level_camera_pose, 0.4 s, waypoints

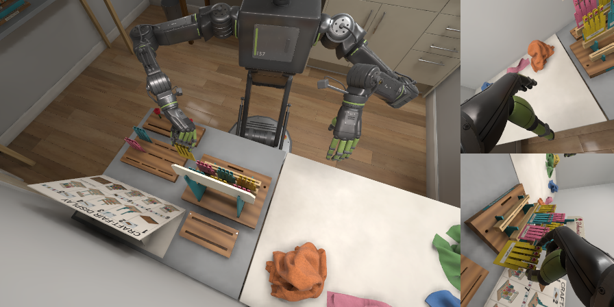R -201 670 388, -25 76 -60, 93 1 -38, 32, tips 15 15 124, 15 79 125, 7 45 62, -10 42 56, -22 42 51. L 324 640 375, 0 100 0, 21 0 98, 96, tips 15 12 123, 21 -106 124, 4 -106 125, -13 -107 122, -28 -104 102. Base. Camera 876, -3 88 47, 100 3 0
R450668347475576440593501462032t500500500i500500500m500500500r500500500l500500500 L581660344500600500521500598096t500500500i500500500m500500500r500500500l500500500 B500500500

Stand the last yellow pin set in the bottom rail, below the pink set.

R472669342475576440593500462017t501513498i501487498r499500501l501500500
